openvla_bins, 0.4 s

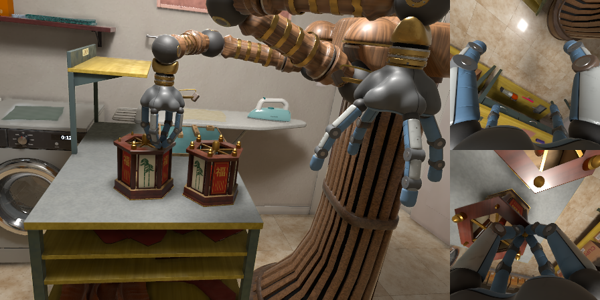R -204 -27 1073, -12 94 32, -24 28 -93, 10, tips 0 -15 178, 15 0 178, 0 15 178, -15 0 178. L 274 32 614, -11 94 33, -2 -33 94, 195, tips 0 110 179, 110 0 179, 0 -110 179, -110 0 179. Base. Camera 544, 10 -94 -33

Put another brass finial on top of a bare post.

128 135 131 128 128 128 0 128 136 123 116 129 119 128 116 120 139 128 120 128 128 128 128 128 128 255 128 128 128 128 128 128 128 128 128 128 128 128 128 128 128
